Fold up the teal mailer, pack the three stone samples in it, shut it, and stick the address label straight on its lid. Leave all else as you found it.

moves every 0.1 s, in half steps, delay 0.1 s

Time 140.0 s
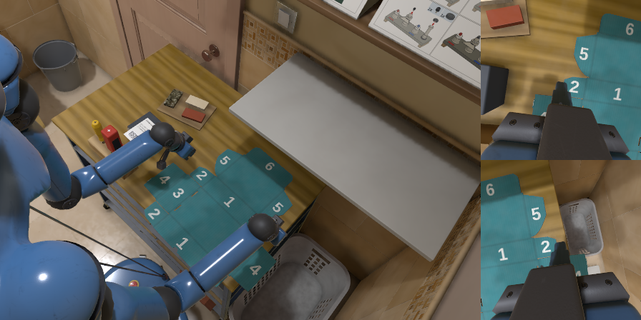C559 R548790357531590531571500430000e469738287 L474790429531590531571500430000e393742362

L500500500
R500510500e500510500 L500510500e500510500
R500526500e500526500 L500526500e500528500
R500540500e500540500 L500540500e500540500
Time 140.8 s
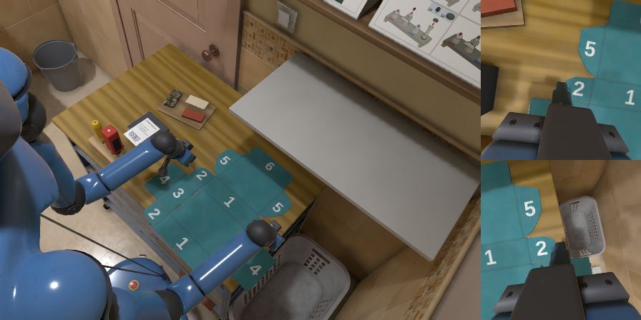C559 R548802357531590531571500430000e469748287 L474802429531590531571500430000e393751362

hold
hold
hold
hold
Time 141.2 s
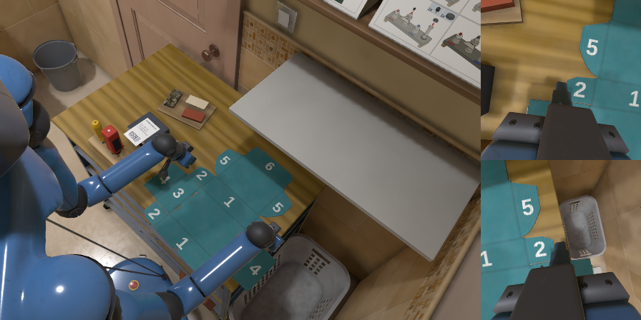C559 R548804357531590531571500430000e469753287 L474804429531590531571500430000e393756362

hold
R480510519 L511510489
R461518541 L523518477
R453522548 L528522473
R453522548 L528522473
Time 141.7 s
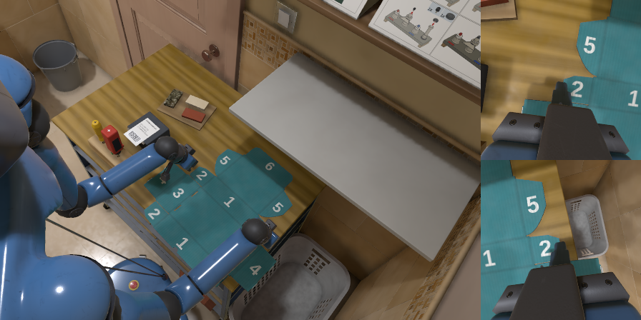C559 R544806361531590531571500430000e468753288 L477806426531590531571500430000e393756362

R452522546 L526522474
R457520542500498500500 L525520476
R474524526 L515522485
R492524508 L507524495
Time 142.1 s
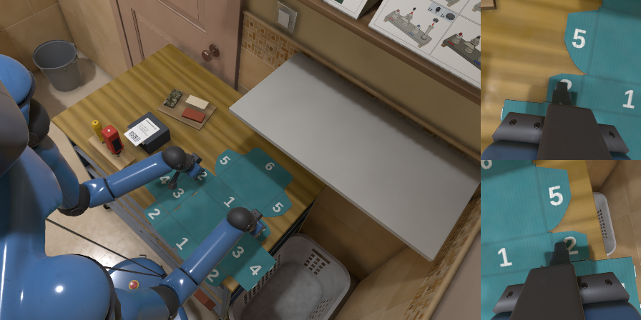C559 R534811371531590531572500430000e466753291 L483811421531590531571500430000e395756363

R506514499500502500500 L510514502
R514514498499504503500 L522514506498504501500
R527514497499508503500 L542514512498508501500
R542514497499510503500 L560516518498510501500
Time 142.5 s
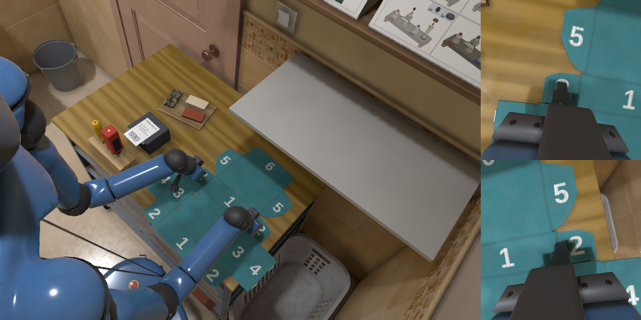C559 R533813372532590531571500429000e467752292 L484813420531590531571500429000e397756365

R551516498498512501500 L574514520498512501500
R556516498498514501500 L579514521498514501500
R557516495498516501500 L581514522500516500500
R556516493498516501500 L581514522500516500500
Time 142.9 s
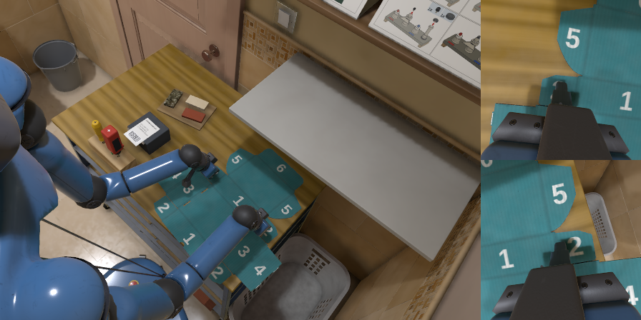C559 R542813372534590529564500423000e471750296 L498813424533590528564500423000e409755371

R550516494500514500500 L573514519500514500500
R544516496500512500500 L564514518500512500500
R535516496498508501500 L549514514500508500500
R527516497498506501500 L534514509500504500500
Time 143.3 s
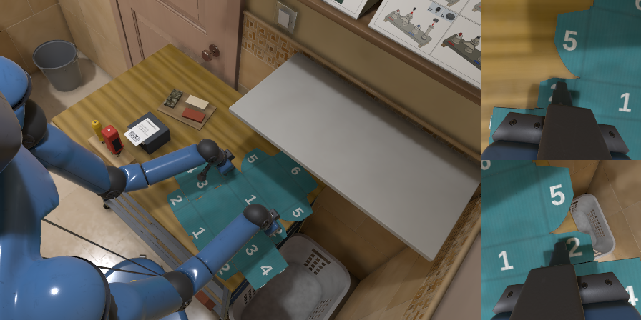C559 R551813371536590525556501417000e477747299 L513813427536590525556500417000e422751377

R518516497 L520514507
R512512497 L511512504498502501500
R507500497 L505500502
R510488493 L502486506
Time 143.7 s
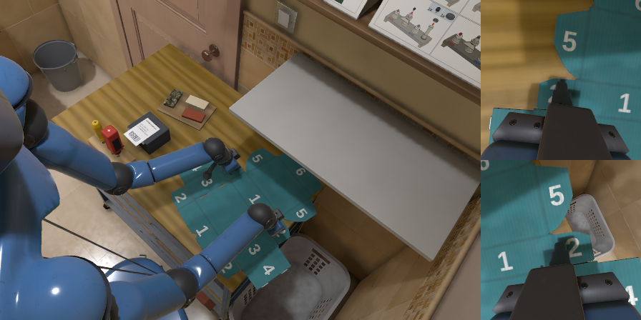C559 R553813371537590524554501416000e478746300 L517813428537590524554500416000e425750379

R520484476 L492482521
R528486458499500498500 L476486536
R528490449 L468490542
R529492446 L470494541
